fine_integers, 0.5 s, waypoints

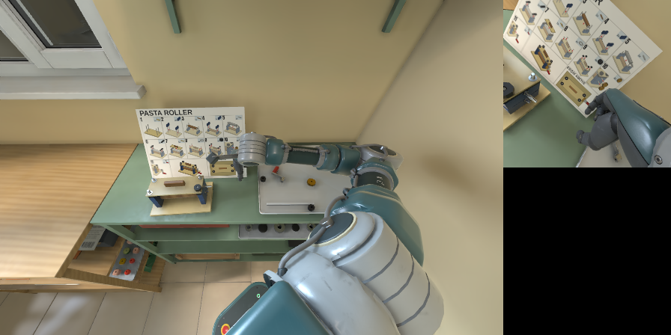R 445 -258 118, -3 9 -100, 91 -40 -7, 21, tips 15 22 124, 15 72 125, 7 44 74, -10 40 66, -21 39 59. Base. Head -39 50. Camera 112 -53 618, 50 -40 -77, -63 -78 0
44546,-25827,11751,-25567,-16593,-329,2121,1464,2172,12443,1545,7199,12519,660,4387,7368,-980,4035,6594,-2107,3928,5925,0,0,0,-6801,8744

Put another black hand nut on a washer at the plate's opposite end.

39913,-37411,5183,-27808,-14650,410,2111,1415,2212,12477,1543,7175,12519,659,4316,7314,-982,4033,6601,-2160,3957,5914,4,4,2,-6793,8742
